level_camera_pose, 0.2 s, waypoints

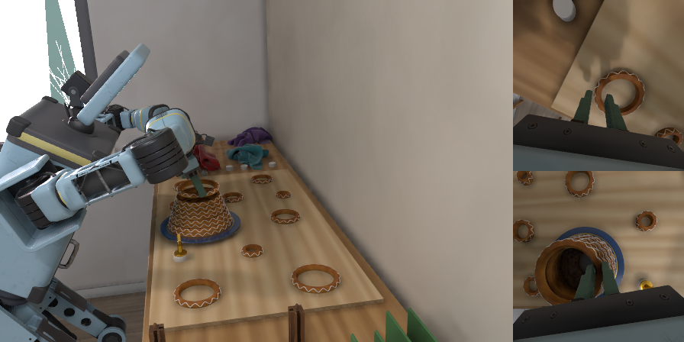R -179 499 1298, 32 94 11, 34 0 -94, 15. L -308 599 1747, -1 100 0, 48 1 -88, 24. Base. Camera 652, -1 32 95, 100 4 0
R455625574532594511534500406015 L423650687499600500548501412024 B500500500

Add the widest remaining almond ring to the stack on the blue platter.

R455628574532594511534500406010
